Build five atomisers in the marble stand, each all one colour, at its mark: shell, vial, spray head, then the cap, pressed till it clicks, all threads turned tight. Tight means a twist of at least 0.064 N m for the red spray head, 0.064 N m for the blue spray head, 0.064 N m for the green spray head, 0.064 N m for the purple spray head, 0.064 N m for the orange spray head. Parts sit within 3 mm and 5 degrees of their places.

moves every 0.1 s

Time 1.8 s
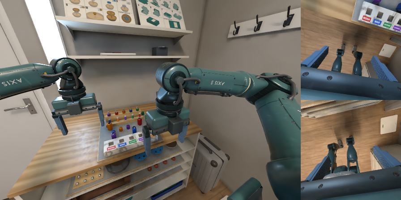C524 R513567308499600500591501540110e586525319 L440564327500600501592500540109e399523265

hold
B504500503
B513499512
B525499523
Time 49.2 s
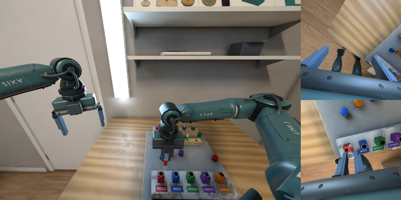C524 R516599320500600500600500498015e590540321 L440565327500600501592500540109e399523265

R487500489e487498507
Re495498502
hold
R501500500
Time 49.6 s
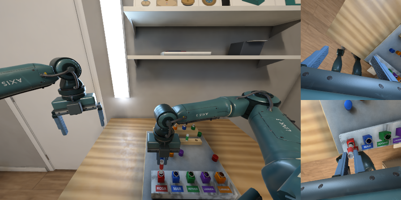C524 R512599317500600500600500498015e587539322 L440564327500600501592500540109e399523265

hold
R500501500
R500503500501500500500
R500505500
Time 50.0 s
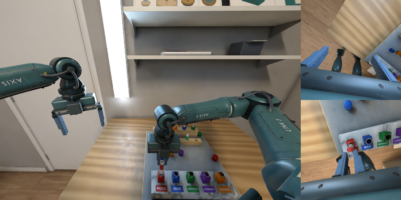C524 R512599317500600501600500498015e587539322 L440564327500600501592500540109e399523265

R500505500
R500505500
R500505500
R500504500
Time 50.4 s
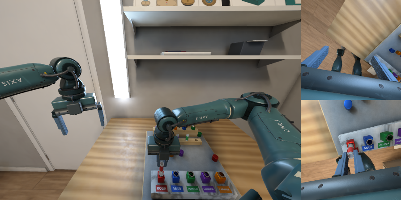C524 R512602317500600501600500498015e587540323 L440564327500600501592500540109e399523265

hold
hold
R500507500
R500515500
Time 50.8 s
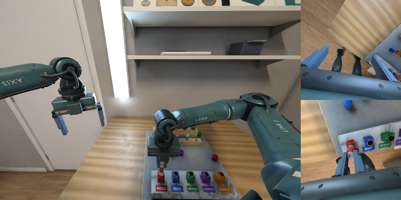C524 R512603317500600501600500498015e587541323 L440564327500600501592500540109e399523265

R500523500
R500528500
R500523500
R500514500
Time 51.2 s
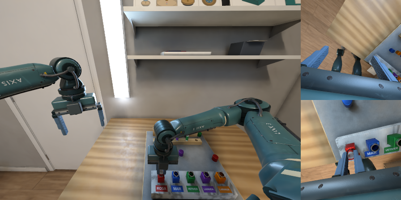C524 R512614317500600501600500498015e586546324 L440564327500600501592500540109e399523265

hold
R500501500
hold
hold
R500500500500500500517
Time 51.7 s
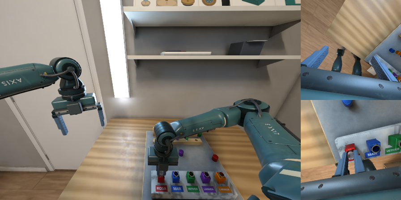C524 R512615317500600501600500498015e586546324 L440564327500600501592500540109e399523265

hold
hold
hold
R500497500
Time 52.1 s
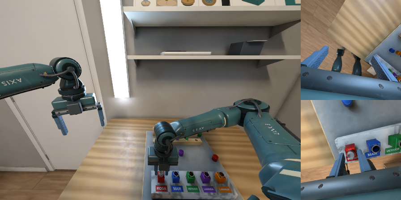C524 R512615317500600501600500498032e586546324 L440564327500600501592500540109e399523265

R500491500
R500487511
R500488530e503492498
R501491546e501494499
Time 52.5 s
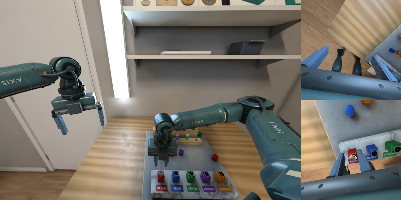C524 R512610326500600501600501498032e587543323 L440564327500600501592500540109e399522265

R501495553e498496501
R501498554
R500499554
R500500554500500500500
